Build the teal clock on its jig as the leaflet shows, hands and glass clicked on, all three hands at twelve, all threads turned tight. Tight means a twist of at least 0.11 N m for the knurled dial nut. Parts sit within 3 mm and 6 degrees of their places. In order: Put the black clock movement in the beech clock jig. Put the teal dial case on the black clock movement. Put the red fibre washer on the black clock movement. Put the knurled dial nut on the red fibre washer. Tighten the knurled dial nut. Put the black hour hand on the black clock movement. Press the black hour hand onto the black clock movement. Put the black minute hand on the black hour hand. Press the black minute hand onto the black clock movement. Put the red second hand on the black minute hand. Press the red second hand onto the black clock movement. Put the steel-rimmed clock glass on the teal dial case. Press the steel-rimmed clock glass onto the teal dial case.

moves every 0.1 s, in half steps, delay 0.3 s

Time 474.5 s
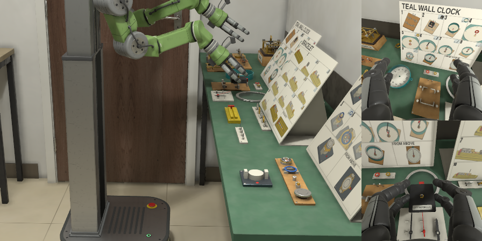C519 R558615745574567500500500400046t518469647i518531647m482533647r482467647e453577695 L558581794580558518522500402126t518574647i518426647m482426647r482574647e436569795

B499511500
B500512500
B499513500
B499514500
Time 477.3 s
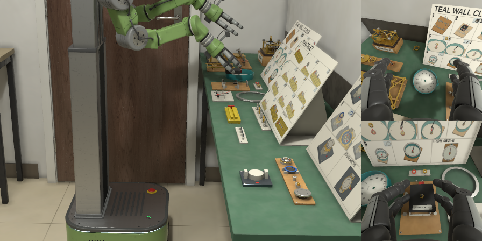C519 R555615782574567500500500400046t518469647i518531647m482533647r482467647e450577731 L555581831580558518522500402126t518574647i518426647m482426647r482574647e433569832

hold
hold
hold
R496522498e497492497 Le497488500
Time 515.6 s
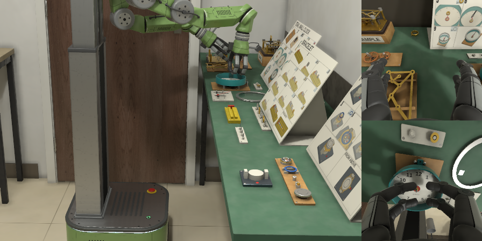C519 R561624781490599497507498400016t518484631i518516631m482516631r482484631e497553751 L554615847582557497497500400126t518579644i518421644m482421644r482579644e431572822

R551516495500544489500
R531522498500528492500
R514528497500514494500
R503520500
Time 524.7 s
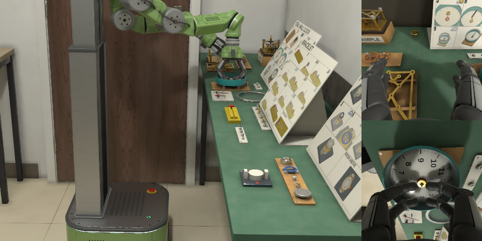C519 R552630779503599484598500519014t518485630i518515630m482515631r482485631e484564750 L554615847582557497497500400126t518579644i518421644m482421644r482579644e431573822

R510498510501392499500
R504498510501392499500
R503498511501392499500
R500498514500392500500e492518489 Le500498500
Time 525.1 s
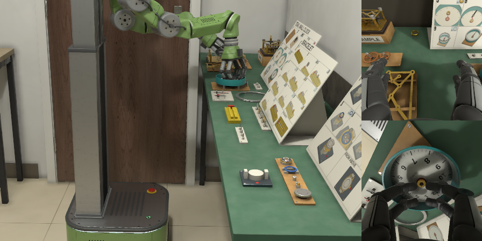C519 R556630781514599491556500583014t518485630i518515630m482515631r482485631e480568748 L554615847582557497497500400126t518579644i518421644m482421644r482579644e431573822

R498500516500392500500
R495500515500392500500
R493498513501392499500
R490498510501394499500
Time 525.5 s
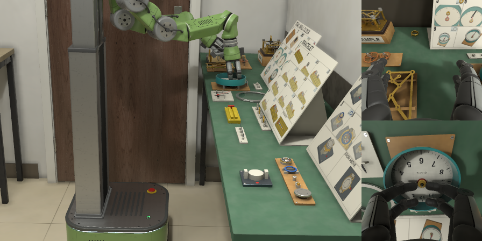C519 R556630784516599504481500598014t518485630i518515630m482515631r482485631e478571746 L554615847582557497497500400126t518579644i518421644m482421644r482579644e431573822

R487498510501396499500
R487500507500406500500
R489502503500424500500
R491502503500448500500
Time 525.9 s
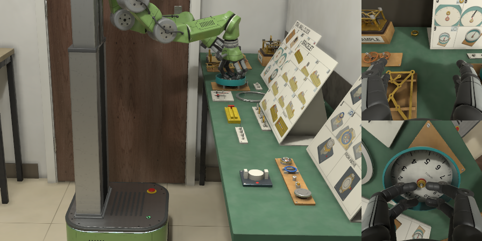C519 R554630787508598516413499550014t518485630i518515630m482515631r482485631e479572744 L554615847582557497497500400126t518579644i518421644m482421644r482579644e431573822

R496502501
R497500500500494500500t500505500i500495500m500495500r500505500
R497500497
Ri500495500m500495499r500505499
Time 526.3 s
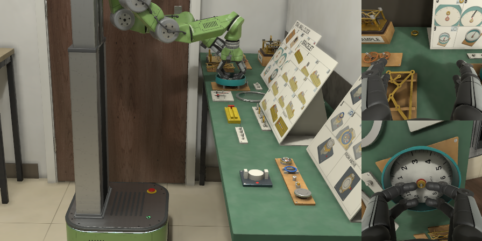C519 R553631788503598517402499521014t518485630i518515630m482515631r482485631e481571745 L554615847582557497497500400126t518579644i518421644m482421644r482579644e431573822

Rt500499500i500500499m500495500r500505500
Ri500500499m500495500r500505500
Rm500495500r500505500
Rt500502499i500497499m500499499r500501499
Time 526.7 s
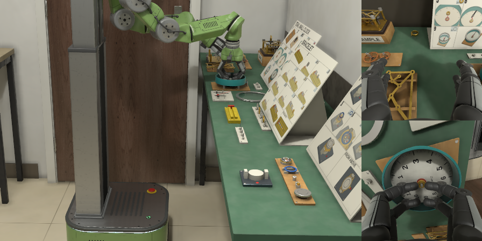C519 R553631788503598517402499520010t518487631i518513631m482509631r482490630e481571745 L554615847582557497497500400126t518579644i518421644m482421644r482579644e431573822

Rt500504498i500493497m500496496r500504496
R500498500501510499500
R503500497500532500500t500505498i500492497m500495497r500505497
R506500497500556500500
R509500495500576500500t500506497i500491495m500495497r500505497
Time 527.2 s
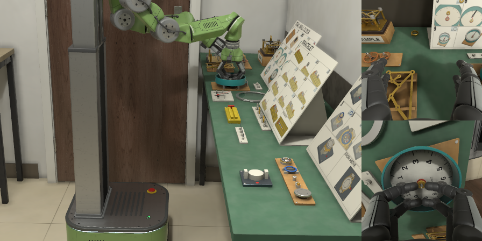C519 R553631788504598517403499523010t518487631i518513631m482506629r482494629e480571745 L554615847582557497497500400126t518579644i518421644m482421644r482579644e431573822

R509500492500590500500i500490495m500494497r500506497
R507500487500602500500t500507496i500489494m500493496r500507496
R507500485500610500500
R505500485500612500500t500508496i500487493m500492495r500508495
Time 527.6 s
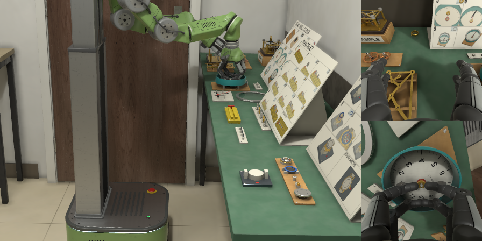C519 R555631787510598514421499561010t518487631i518513631m482506629r482494629e478571745 L554615847582557497497500400126t518579644i518421644m482421644r482579644e431573822

R500500483499612499500
R498500483500612500500
R495500483500612500500e512494513 Le500498500
R492500483500612500500e515492513
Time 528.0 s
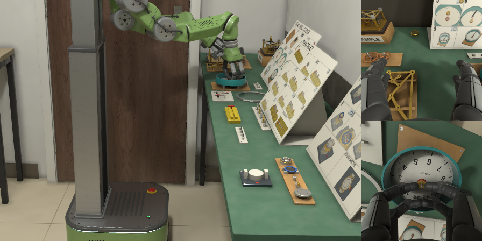C519 R556631784517599503488500599010t518487631i518513631m482506629r482494629e478570746 L554615847582557497497500400126t518579644i518421644m482421644r482579644e431573822

R489500486500612500500e518488513
R486500488500612500500 Le500504500
R485500490500612500500
R483500494500612500500
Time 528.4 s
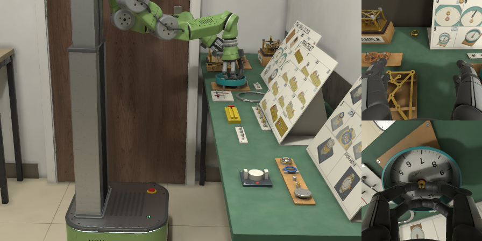C519 R555631780513599489564500577010t518487631i518513631m482506629r482494629e481568748 L554615847582557497497500400126t518579644i518421644m482421644r482579644e431572822

R482500495500614500500
R482500498500614500500
R483500502500612500500
R483500505500612500500
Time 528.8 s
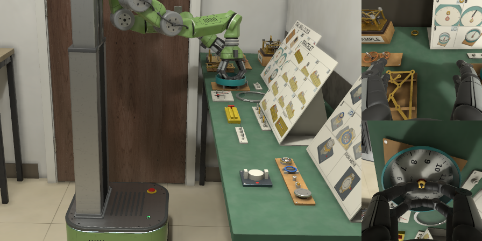C519 R552631779501599483600500506010t518487631i518513631m482506629r482494629e485564751 L554615847582557497497500400126t518579644i518421644m482421644r482579644e431573822

R486500508500612500500
R488500511500612500500
R491500511500608500500e507490493
R494500511500600500500e503496492
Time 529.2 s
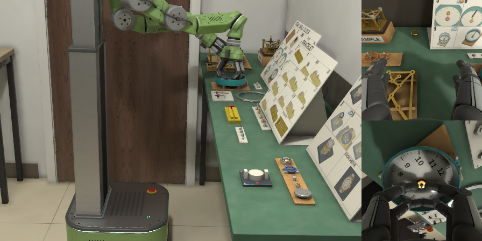C519 R548631780488599488573500432010t518487631i518513631m482506629r482494629e489559751 L554615847582557497497500400126t518579644i518421644m482421644r482579644e431573822

R496500510500576500500
R496500504500540500500
R497500500
hold
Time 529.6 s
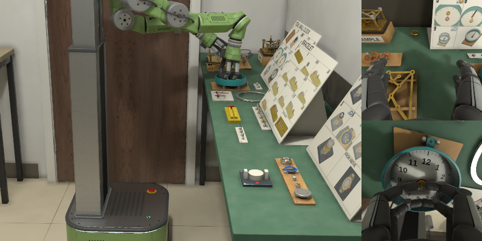C519 R547631783483599500502500400010t518487631i518513631m482506629r482494629e489557750 L554615847582557497497500400126t518579644i518421644m482421644r482579644e431573822

hold
Rt500504498i500493497m500495498r500505498
Rt500501500i500499500m500499500r500501500
Rt500499500i500501500m500501500r500499500
Rt500498500i500502500m500502500r500498500
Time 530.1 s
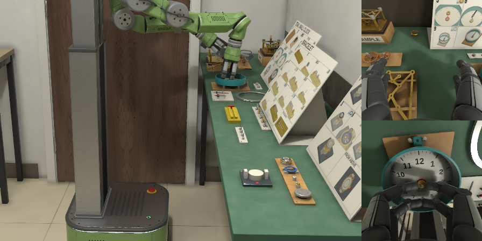C519 R547631783483599501497500400010t519487631i518513631m482506630r482494630e489557750 L554615847582557497497500400126t518579644i518421644m482421644r482579644e431573822

Rt500497500i500503500m500502499r500498499
Rt500496500i500504500m500503499r500497499
Ri500502500m500503500r500497500
Rt500499500i500500499m500506501r500495501
Rt500501499r500495501
Rm500504501r500496501
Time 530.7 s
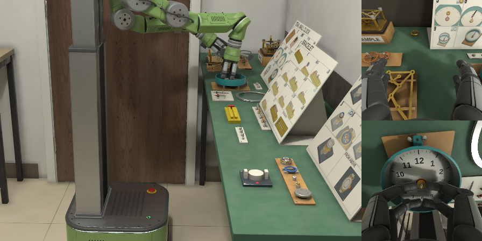C519 R547631783483598500497500400017t519484631i518516631m482509629r482491629e489557750 L554615847582557497497500400126t518579644i518421644m482421644r482579644e431573822

R499498499500490500500t500502500i500499500
R499494496500468500500
R499494490500444500500
R502496487500424500500
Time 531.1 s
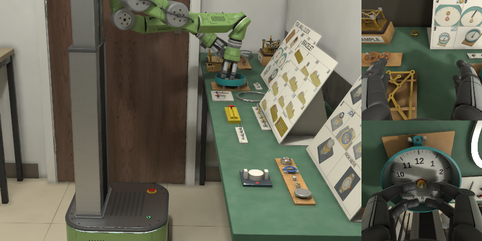C519 R547631783483598500499500400016t518484630i518516631m482514630r482486630e489557750 L554615847582557497497500400126t518579644i518421644m482421644r482579644e431573822

R503498486500410500500
R506498486500398500500
R507500487500390500500
R510498490500388500500e486526500 Le500498500
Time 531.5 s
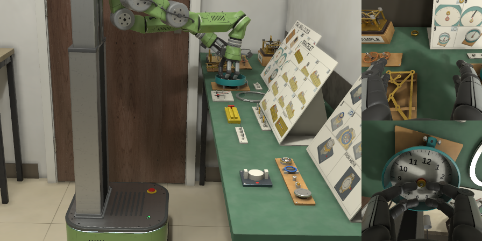C519 R547630781484598493541500409014t519485631i518515631m482514630r482486630e489558751 L554615847582557497497500400126t518579644i518421644m482421644r482579644e431573822

R513500493500388500500
R514500495500388500500
R514498497500388500500
R514498503501388499500
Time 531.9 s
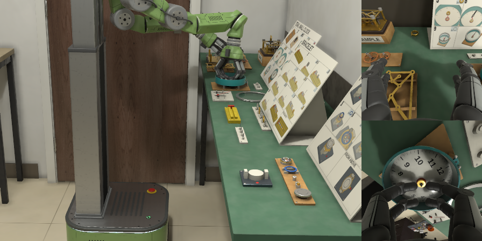C519 R550630779495598483597500474014t519485631i518515631m482514630r482486630e486563751 L554615847582557497497500400126t518579644i518421644m482421644r482579644e431573822

R513498507501388499500
R510500507500388500500
R510500510500388500500
R507500513500388500500
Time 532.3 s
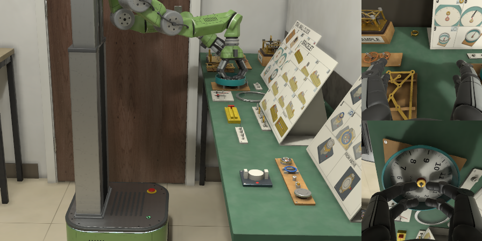C519 R554630779508599485590500544014t519485631i518515631m482514630r482486630e482567749 L554615847582557497497500400126t518579644i518421644m482421644r482579644e431573822

R504498513500388500500
R501498516500388500500
R497500514500388500500
R494500514501388499500
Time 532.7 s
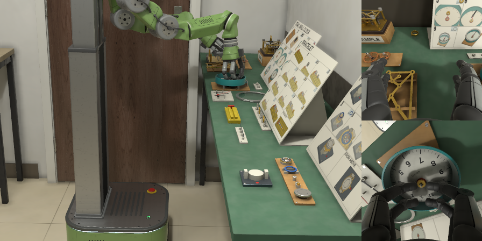C519 R556630782516599495530500596014t519485631i518515631m482514630r482486630e479570747 L554615847582557497497500400126t518579644i518421644m482421644r482579644e431573822

R490498513501388499500
R488498511500388500500
R487500510500392500500
R487502507500400500500
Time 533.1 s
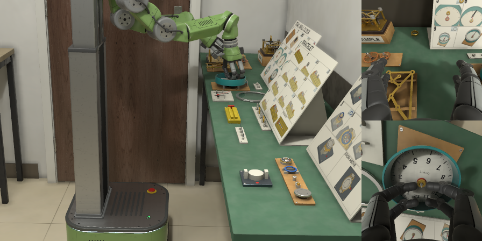C519 R555630786514598510442500582014t519485631i518515631m482514630r482486630e478571745 L554615847582557497497500400126t518579644i518421644m482421644r482579644e431573822

R489502503500424500500
R493502501500460500500
Rt500505500i500495500m500496501r500504501
hold
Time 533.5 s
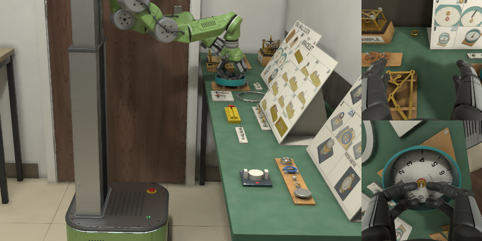C519 R553631788505599516405500531014t519485631i518515631m482514630r482486630e480571745 L554615847582557497497500400126t518579644i518421644m482421644r482579644e431573822

Rt500502500i500495500m500495500r500505500
Rt500499499i500499499m500494500r500505500
Rm500494500r500505500
Ri500500499m500495500r500505500
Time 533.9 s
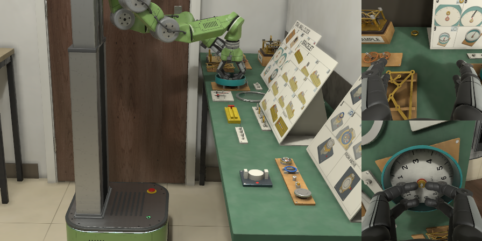C519 R553631788503599517402500520011t519487632i518514632m482511631r482489631e481571745 L554615847582557497497500400126t518579644i518421644m482421644r482579644e431573822

Rt500503498i500496498m500499498r500502498
Rt500505498i500493497m500496496r500504496
R500498497501510499500
R503498497501532499500t500505498i500492496r500504497
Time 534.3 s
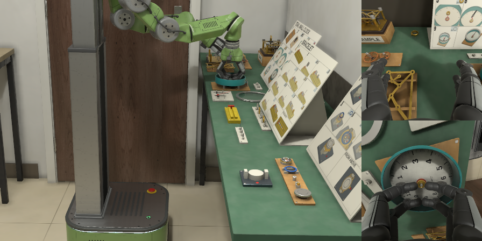C519 R553631788503599517402500521011t519486630i518514631m482507631r482493631e481571745 L554615847582557497497500400126t518579644i518421644m482421644r482579644e431573822

R504500496500556500500i500491496m500495498r500505498
R507500493500576500500t500506497i500490495m500494497r500505497
R509500492500590500500i500489495r500506497
R509500489500602500500t500507496i500488494m500493496r500507496
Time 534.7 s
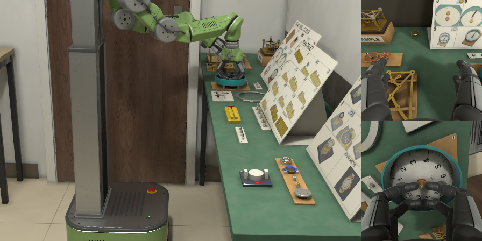C519 R554631788507598516409500541011t518487631i518514631m482506629r482494629e479571744 L554615847582557497497500400126t518579644i518421644m482421644r482579644e431573822

R506500486500610500500
R503500483500612500500t500508495i500487493m500492495r500508495
R500500483500612500500
R498500483500612500500
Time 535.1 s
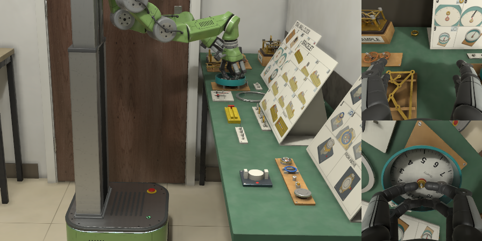C519 R556631785516598506468500595010t519487631i518513631m482506629r482494629e478571745 L554615847582557497497500400126t518579644i518421644m482421644r482579644e431573822

R495500483500612500500
R490500484500614500500
R488500487500614500500
R486500488500612500500
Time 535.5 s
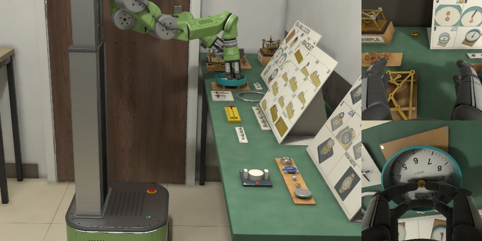C519 R556631781516599494537500593011t519487631i518513631m482506629r482494629e479568747 L554615847582557497497500400126t518579644i518421644m482421644r482579644e431573822

R483500491500612500500
R483500494500612500500
R482500498500612500500
R482500501500612500500
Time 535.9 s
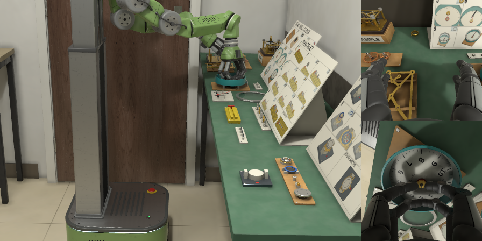C519 R553631779506599484593500536011t519487631i518513631m482506629r482494629e483564750 L554615847582557497497500400126t518579644i518421644m482421644r482579644e431573822

R483500502500612500500
R484500507500612500500
R487500510500612500500
R488500511500614500500
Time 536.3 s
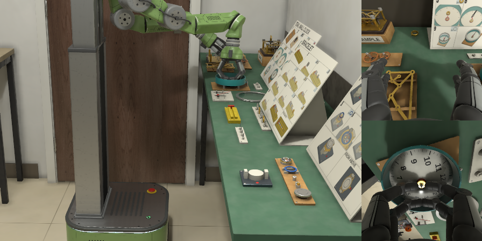C519 R549631779492599485590500457011t519487631i518513631m482506629r482494629e487559751 L554615847582557497497500400126t518579644i518421644m482421644r482579644e431573822

R491500511500608500500
R494500511499600501500
R496500510499576501500
R497500506500540500500
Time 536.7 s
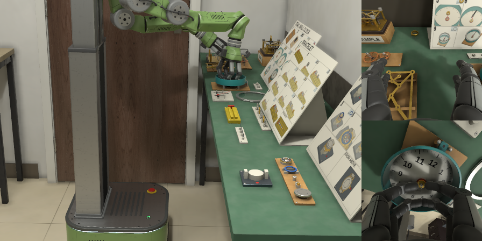C519 R547631782484599495531500405010t519487631i518513631m482506629r482494629e490554751 L554615847582557497497500400126t518579644i518421644m482421644r482579644e431573822

hold
hold
Rt500506496i500489494m500493496r500507496
Rt500502499i500496498m500497499r500503499
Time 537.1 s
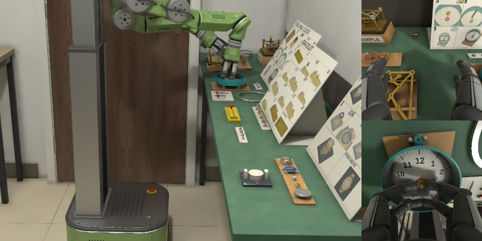C519 R547631783483598501496500400010t519487631i518513631m482506629r482494629e490553750 L554615847582557497497500400126t518579644i518421644m482421644r482579644e431573822

Rt500499500i500501500m500501500r500499500
hold
R499500499t500498500i500502500m500502500r500498500
Rt500497500i500503500m500502499r500498499
Rt500496500i500504500m500503500r500497500
Rt500499500i500501500m500506500r500494500
Rt500501500i500499500m500506501r500494501
hold
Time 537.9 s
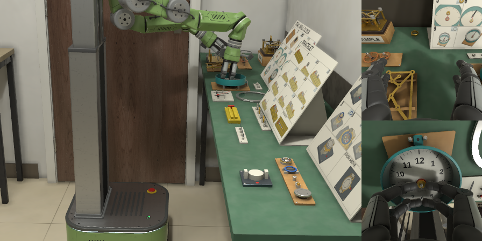C519 R547631783482598501497500400015t519484631i518516631m482508629r482492629e490553750 L554615847582557497497500400126t518579644i518421644m482421644r482579644e431573822

R499498499500498500500
R499496496500480500500r500499501
R499494493500456500500
R500494489500432500500
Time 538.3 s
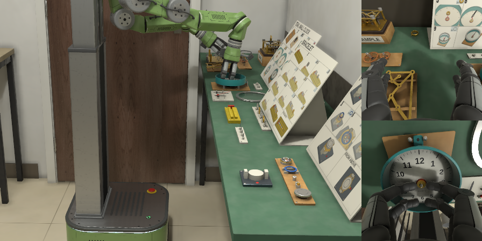C519 R547631783482598501497500400015t519484631i518516631m482514630r482486630e490553750 L554615847582557497497500400126t518579644i518421644m482421644r482579644e431573822

R502498487500416500500
R505498487501404499500
R507500487501394499500
R509498489500390500500
